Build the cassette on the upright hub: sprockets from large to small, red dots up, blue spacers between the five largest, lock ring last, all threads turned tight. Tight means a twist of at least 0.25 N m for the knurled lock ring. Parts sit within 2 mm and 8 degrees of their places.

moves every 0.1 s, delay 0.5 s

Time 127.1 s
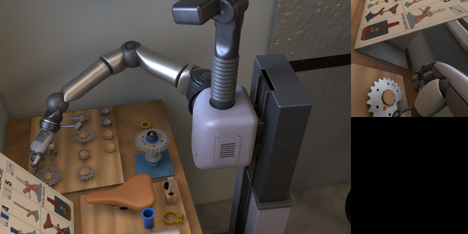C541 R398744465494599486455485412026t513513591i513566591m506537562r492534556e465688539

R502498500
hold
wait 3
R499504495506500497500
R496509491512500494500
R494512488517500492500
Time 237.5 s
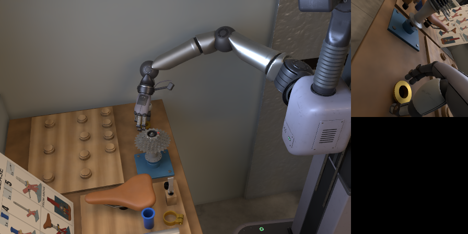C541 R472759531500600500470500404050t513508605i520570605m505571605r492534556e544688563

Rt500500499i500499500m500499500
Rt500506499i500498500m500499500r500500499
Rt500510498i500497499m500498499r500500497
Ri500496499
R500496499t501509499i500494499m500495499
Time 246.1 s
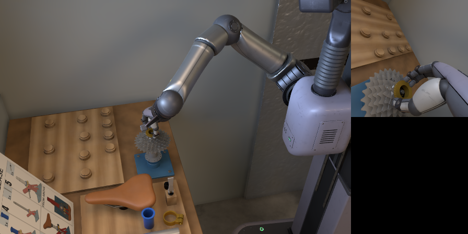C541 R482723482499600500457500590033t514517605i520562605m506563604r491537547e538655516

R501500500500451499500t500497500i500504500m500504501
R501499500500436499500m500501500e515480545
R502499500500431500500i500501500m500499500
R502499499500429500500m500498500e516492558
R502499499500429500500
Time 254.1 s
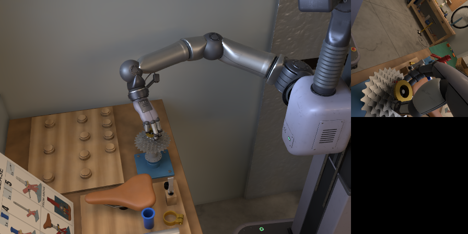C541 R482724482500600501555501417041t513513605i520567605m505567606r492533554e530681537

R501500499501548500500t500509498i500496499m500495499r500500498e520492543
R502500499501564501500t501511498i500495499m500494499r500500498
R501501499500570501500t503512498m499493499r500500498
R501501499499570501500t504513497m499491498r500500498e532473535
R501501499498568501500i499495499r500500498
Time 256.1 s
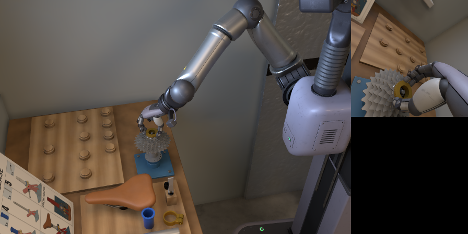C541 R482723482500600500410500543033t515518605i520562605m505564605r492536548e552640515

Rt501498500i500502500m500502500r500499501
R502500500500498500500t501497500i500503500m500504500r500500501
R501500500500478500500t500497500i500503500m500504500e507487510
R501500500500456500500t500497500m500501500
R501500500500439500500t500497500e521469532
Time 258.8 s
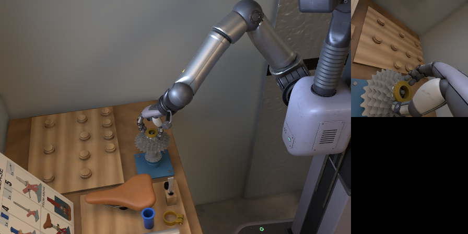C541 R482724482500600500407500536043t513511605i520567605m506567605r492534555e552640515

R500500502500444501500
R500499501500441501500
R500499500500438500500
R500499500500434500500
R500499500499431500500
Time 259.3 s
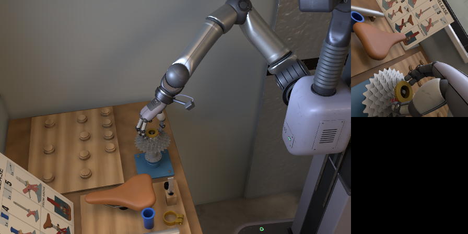C541 R483724482501600501419501441043t513511605i520567605m506567605r492534555e548655548

R501499499498429500500e467529460
R501499499499429499500t500502500i500499500m500498500
R502500498499445499500t500505500i500495500m500495500
R502499499500467500500m500499500
R502499500500487500500t500505500i500495500m500501500
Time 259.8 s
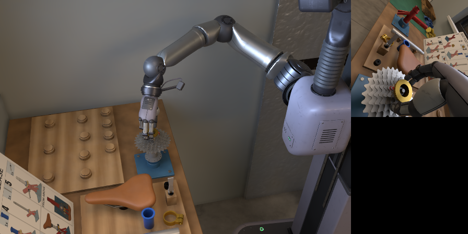C541 R482723483500600502495502400044t513511605i520567605m506567605r492534555e539675551

Rt500501500i501500500m500499500
R501500500500501500500t500506499i500498500m500496499
R501500499500502500500t501508499i500497500m500494499r500500497
R501500499501518501500t500505499i499498500m500496499
R501500499501540501500t500506499i499497499m500495499
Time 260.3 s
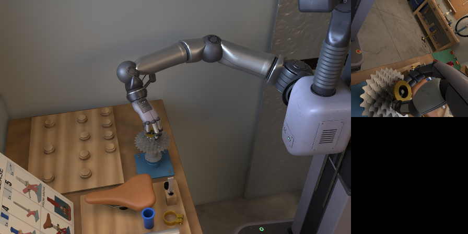C541 R482723482500600500560500420037t513514605i520564605m505565605r492534555e530681536

R501500499501559501500t501508498i499497499m500494499r500500498
R501500500500568501500t502509498i500496499r500500498e531484550
R500500499499570501500t503510498m499492498r500500498
R500500499499568501500t503511498i499495499m499491498r500500498
R500501499498565501500t503511498i499494499r500501498e528453505
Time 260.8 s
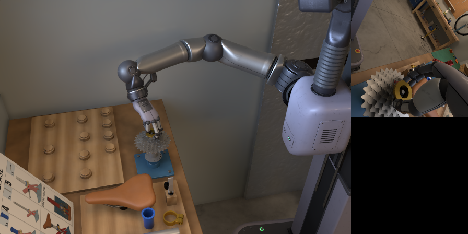C541 R482723483499600501546501411035t512516604i520563605m506564605r492534552e532679540

R500501499499562501500m499490498
R501501499499559501500r500501498
R500501500500558500500i499495500e522433443
R500500501500558501500
R499500501500561501500e518453422
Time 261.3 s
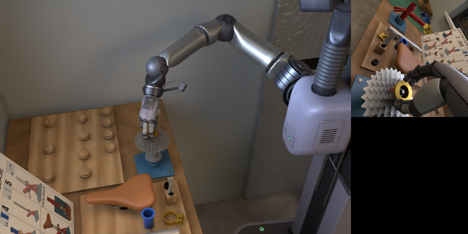C541 R483723482500600502461502408034t512517604i520562605m506565605r492534550e542672554

R499500502501565501500t504512498m499491498r500501499
R500500502501569501500
R500500502501572501500e498499429
R500500501501572501500
R500500500501572501500e483521448
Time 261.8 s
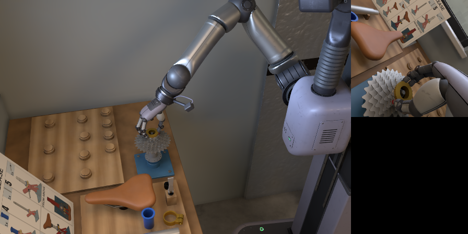C541 R483723482500600500405500468033t511517604i520561605m506565605r492535547e551646539

R501500500501571500500
R501501500500571500500t500513498i499496499m500495499
R501501499500558500500t500507499i500498499m500498499
R501501499500536500500t500501500i500501500m500501500
Rt501498500i500502500m500502500
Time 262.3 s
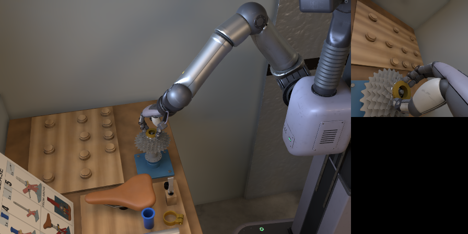C541 R482723482500600500429500571033t514516604i520561606m505562605r492536547e553641504

R502500500500503500500t501497500i500503500m500502500
R501498500t501496500i500504500m500504500
R501495499
R500491499t500498500i500503500r500499502
R501489499t499499500r500499504
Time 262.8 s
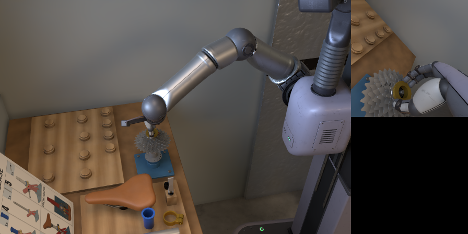C541 R482723482500600500494500600035t513515605i520562605m505563605r492536547e545652493

R501491500r500498505e500498504
R501494500r500498505
Rt499500500r500499505
hold
hold
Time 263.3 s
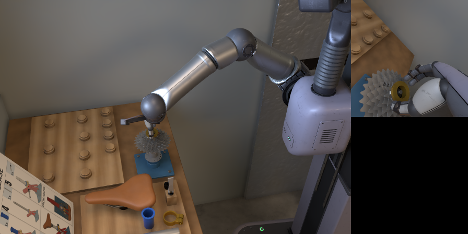C541 R482722482500600500494500600042t514512605i520566605m505567605r492535547e546652493

Ri499501500m500499500
Rt500495501i498507501m500491497
Rt500487501i496514501m499476483
Rt500481499i496519499m500471466
Rt500483498i495515498m501479463
Ri496508498m501491477
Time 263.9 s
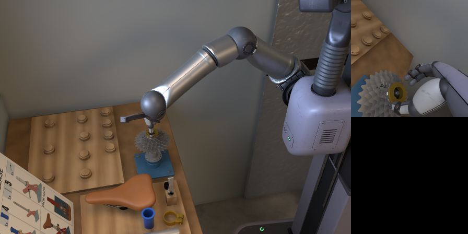C541 R482720482500600500493500600043t513511605i520567605m505567605r492533555e546651494

Rm500500489
Rm500500496
Rm500500497
R500499500500488500500t500507501i499493501
R500499500500466500500t500510498i499487495m500500499
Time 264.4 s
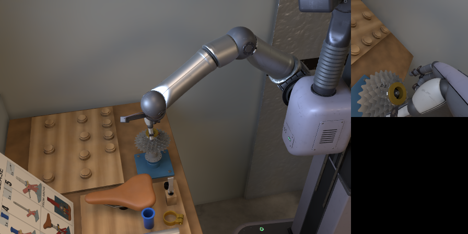C541 R482720482500600500493500600057t513492604i515587605m505537570r492533555e546651494

R501499500500445500500t500513493i500485490e522469525
R502499500500434500500t500512488i500488487
R502499500500430500500t500511488i500496493e521472546
R501499499500429500500t500504493i500497495
R501500499500429499500t500503498i500499499e510490562
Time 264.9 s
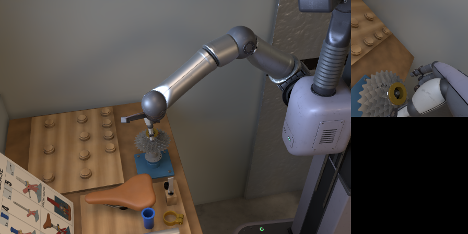C541 R482720482500600500487500599055t513493604i513585605m505536563r492533555e546650495

R501500498500429499500t500506500i501493497m500500498r500501499
R501500499500431500500t500501500i500500499m501500500r500500501
R501499498499435500500t500506498i501495498m500500499r500500499e486534583
R500500499499438500500t500498499i500502501m500500501r500500501
R499499500500440500500i500502501
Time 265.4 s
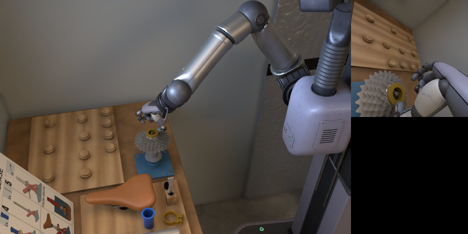C541 R482720483500600501407500537031t513509592i513569592m505537562r492533555e556638514

R499499502500441501500
R499499501500439501500
R500499500500436500500
R500499500499432500500e471548494
R501499499499430500500
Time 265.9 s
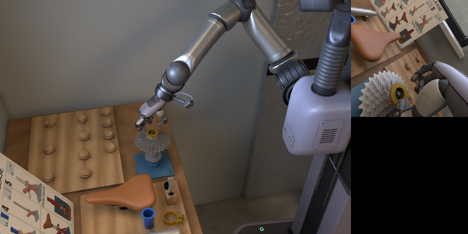C541 R482720482501600501416501446027t513512591i513567591m505537562r492534555e550652546

R501499498499428500500
R501499498499428500500
R502501497499442499500
R502505498499465499500
R502509500
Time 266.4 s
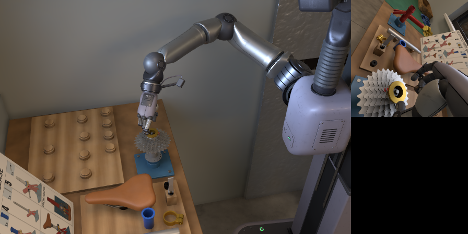C541 R482720483500600502482502402029t513510591i513568592m505537562r492534555e542670553

R502511501
R502512501
R502512500t500501500i500499500
R502509500t501506500i501491500
R501505499i501490500
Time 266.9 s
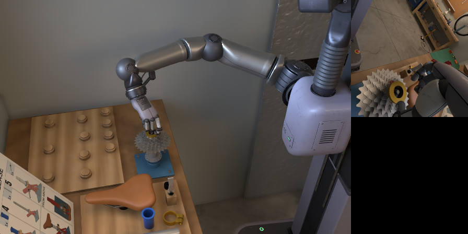C541 R482721482500600500559500419029t513510591i513568592m505537562r492534555e530679535

R501502499500501501500i500495500
Ri500501500
Rt499501499i500496498
R500500500500502500500i501494498m500500499r500500499
R500500499500516500500t500501499m500500498r500500498e505501516
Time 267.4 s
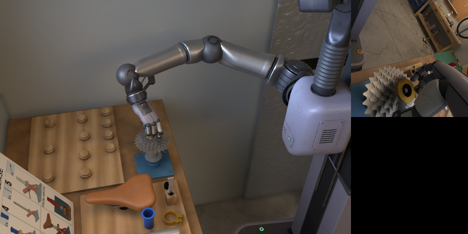C541 R482726483500600500560500420025t513513591i514564592m505537562r492534555e530681535

R500500500501538500500
R500500501500557501500m500500498r500500498
R501500501500567501500t500503499
R501500501499569501500i500494499m500500498e532475540
R501500501499567500500t501504500i501493499r500500499
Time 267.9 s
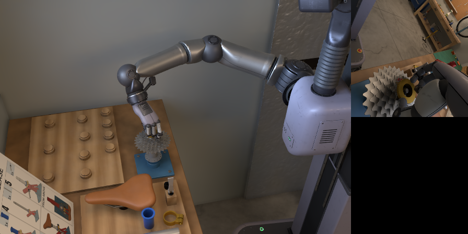C541 R482726482500600500558500419021t513515590i514562591m505537562r492534555e530681536

R501500500498564501500t501504499i501492498
R501501499499560501500i501491498m500500499r500501499
R501501499499557501500t500505499m500500499r500501499
R501501500499556500500t500506498i501490497
R501500501499556501500t501507499i502489497m500500499r500500499
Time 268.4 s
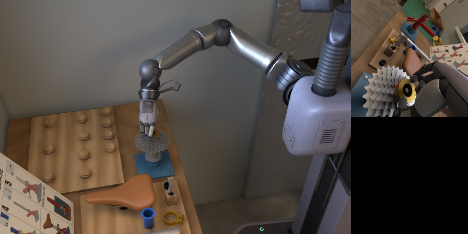C541 R482726482499600502480502402021t513516590i514562591m505537559r492534553e539675551

R501500501500557501500t502508498m500500499r500500499
R501500502500561501500
R501500502500567501500t502509498i501487496m500500499r500500499
R501500501501571502500
R501500501501572502500t501511497i502486495m500500499r500500499e496510437
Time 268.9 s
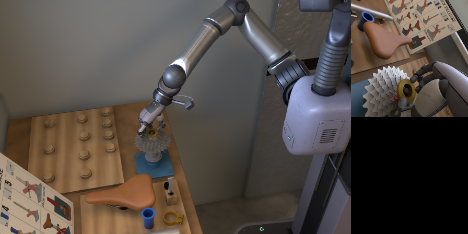C541 R482726482501600501410501457021t512516590i514562591m505537558r492535551e550647538

R502500500501572501500
R502500500500571501500t500513496i502486494m500500499r500501499
R502500499500571500500e474535468
R502500499501566500500t500514496i502485493m500501498r500501499
R502500499501546500500e477529489
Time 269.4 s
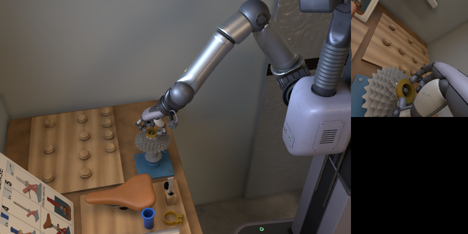C541 R482726483500600500408500539021t514515591i514561592m505537556r492535550e556638510

Rt501515495i503484492r500500499
R502500499500508500500
Rt502516495i503483492m500500499r500500499
hold
Rt502515496i503484492
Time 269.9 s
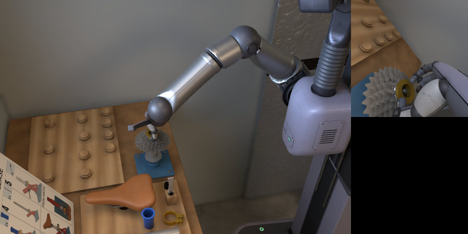C541 R482726483500600500484500599021t514515591i514561592m505537555r492536549e548649493

Rt500507498i501492497
R501500499500499500500t499500500i501500500m500500501
R501500499500498500500t499498500i499502500
R501500499500497500500t499497500i500503500
R501500500500484500500t499495500i499504500
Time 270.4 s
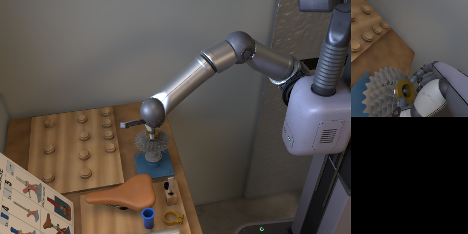C541 R482726483500600500497500600021t514515591i514561592m505538553r492536548e545653492

R500500500500462500500t498496500i499506500m500499502r500499503
R501499500500443500500t499498500i499506500m500499504r500499504e523468521
R501499500500433500500t500499500m500500505r500499504
R502499500500430500500i500501500m500500505r500499504e521470539
R501499499500429500500m500500504r500499504
R501499499500429500500m500500503e509485555
R501500499500429500500i500499499m500500502
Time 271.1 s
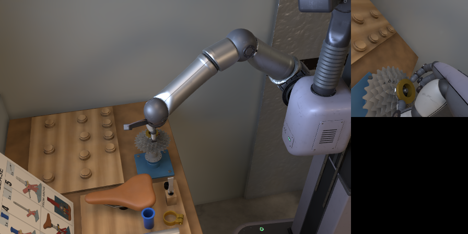C541 R482727483500600500480500598028t513511591i513566592m505538554r492536548e547650493

R501500499500432499500r500500501
R501500498500437499500e486527584
R500500498500442500500e480547590
R500499499499444500500
R499499501499445500500
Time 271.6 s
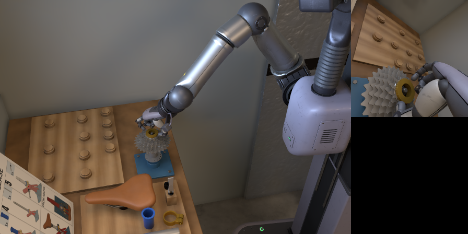C541 R482726483500600501407500536030t513510591i513569592m505537561r492534554e555638509

R499499502499444500500
R500499502500441501500
R500499500500436501500
R500498499499432501500
R501498498499429500500
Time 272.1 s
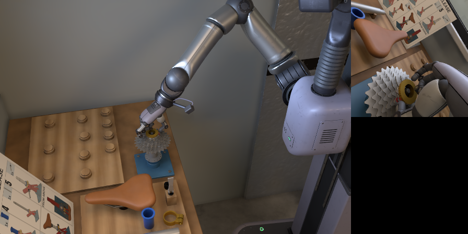C541 R483727482501600501415501448030t513510591i513568591m505537562r492534555e549651543

R501499498499428500500
R502499498499435499500e471521448
R502499498499456499500
Rt501506499i501494500
Ri501490500
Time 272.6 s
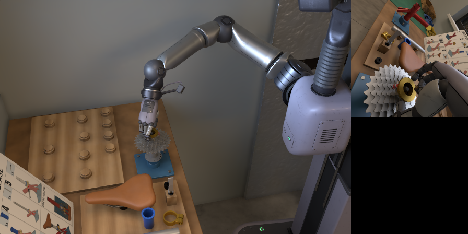C541 R482727483500600502484502401030t513510591i513568591m505537562r492534555e540674552

Ri501493501
Rt500503500i500501500
R500500500500501501500t499498500i500499499
Rt500501500i501495498m500500499r500500499
R501500500500508500500m500500498r500500498
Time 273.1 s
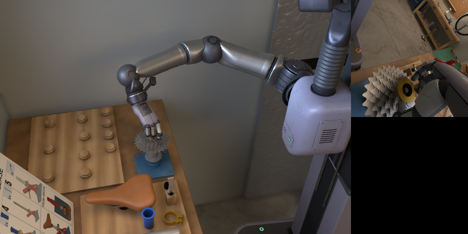C541 R482727482500600500559500419029t513511591i513567591m505537562r492534555e530682536

R501500500501527500500
R500500501501547500500t500503499i500495499m500500498
R500500501500561501500r500500499
R500500501499566501500
R500500501499568501500i501494499e531472533
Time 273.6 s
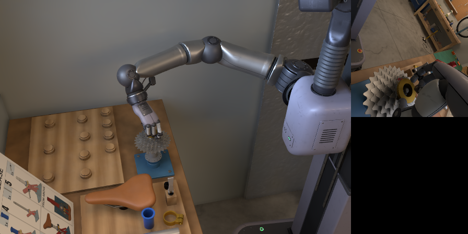C541 R482727482500600500559500419023t513515590i514563591m505537562r492534555e530682536

R500501500499567501500t501503500i501493499m500500499r500500499
R501501500498563501500t501504499i501492498
R501501499498560501500i501491498r500501499
R501501499498557501500t502505499m500500499r500501499e523428448
R501501500499557500500i501490497
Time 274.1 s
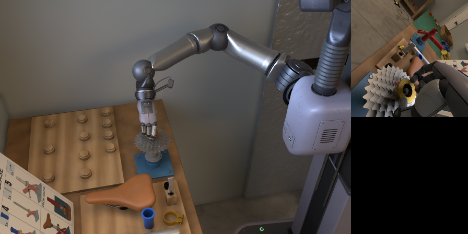C541 R482726482499600502502502400021t513516590i514562591m505537560r492534553e537676550

R501501501500559501500t505506499m500500499r500500499
R501500502500563501500e524456403
R501500502500556502500t507508499i501488496m500500499r500500499
R501500503500538502500
Rt505509498i500487495m500500499r500500499
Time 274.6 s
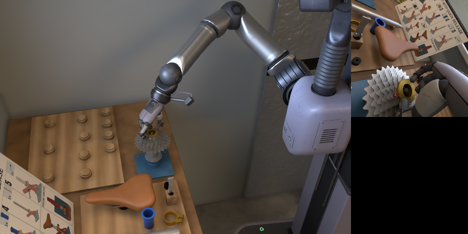C541 R482726482500600501423501436021t510516590i515562592m505537559r492535552e548655547

Rt504510498i500487495m500500499
Ri500487494
Rt504511497i500486494m500500499r500501499
Rt503509498i500488495
Rt501504499i499495498r500500499
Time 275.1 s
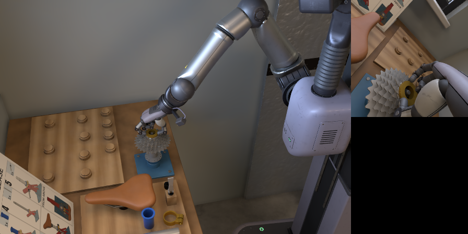C541 R482726481500600500400500507021t512516590i516562592m505537557r492535551e556638514

Rt500499500i500501500m500500501r500499501
R502501507500501500500t500498500i500502500r500499501
R501501505500500500500t497496500i500504500
Rt497495500i500504500
Rt499496500i499506500m500500502r500500502
Rt501498500i498505500m500500504r500499504
Rt502499500i497502500m500500504
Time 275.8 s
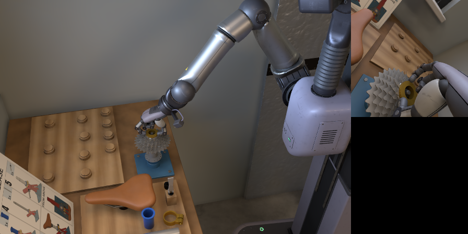C541 R482726481499600501401499512021t514516590i516562592m505537556r492535549e557637512

Rm500500503r500500503
Rm500500502r500500502
R501499499
hold
R501498499t502507500i501494500
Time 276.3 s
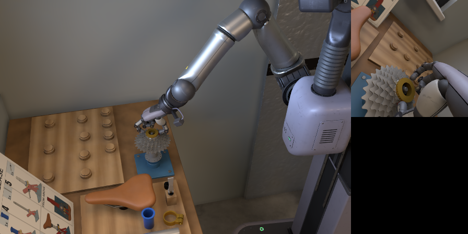C541 R482727483499600501401499512029t511511590i515569592m505537559r492534552e557637513

Rt501508500
Rt501507499i501493498m500500499r500500499
R500499499500501500500t500502500i500495500m500500501r500500501
Rt500498500i500498500
Rt500500499i501496500m500500499r500500499
R501500499500509500500t500502499i501496499
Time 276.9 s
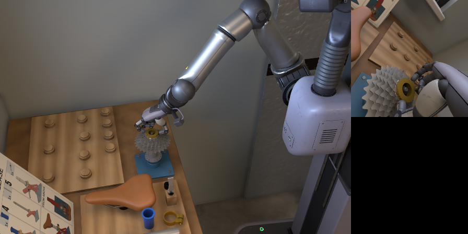C541 R482726483499600501401499512026t513513591i513566592m505537562r492534555e557637512

R501500499500527500500i501495499m500500497r500500498
R501500499500544500500t500504500i500495499r500500498
R501500499500554500500i500494498m500500498e493512460
R501501498500549500500t503505498i500493498r500501498
R501501498500532500500t504506498
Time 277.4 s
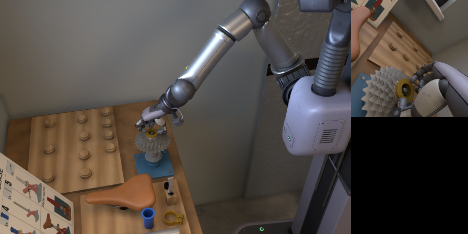C541 R482726483500600500401499515021t513516590i514562591m505537561r492534555e557637512

hold
Rt505507498i501491497m500500499r500500499
hold
Rt506509498i500490497m500500498r500500499
R502501500500503500500
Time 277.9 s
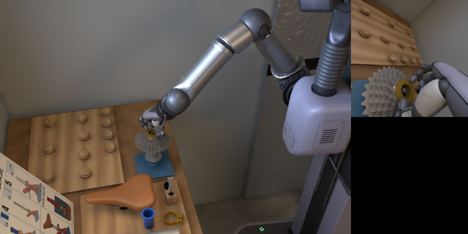C541 R482726482500600500428500570021t510516591i514562591m505537559r492534552e555641498

R502500500500513500500t507510497i501489496r500500499
R502500500500525500500
R502500500500534500500t507511497i501487496m500500499e487517486
R502501499500537500500t507512496r500501499e481520493
R502501499500528500500
R502501499500517500500t508514496i500486495m500500499
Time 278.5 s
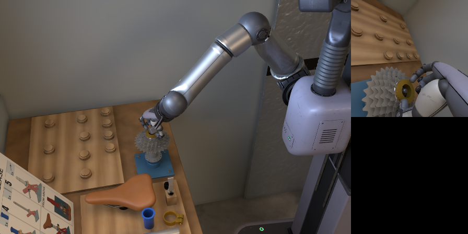C541 R482726482500600500431500572021t510516591i514562591m505537557r492535551e555642497

Rt510514495i501485494r500500499
hold
Rt511516495i501484494m500500499
hold
Rt506509498i500490497
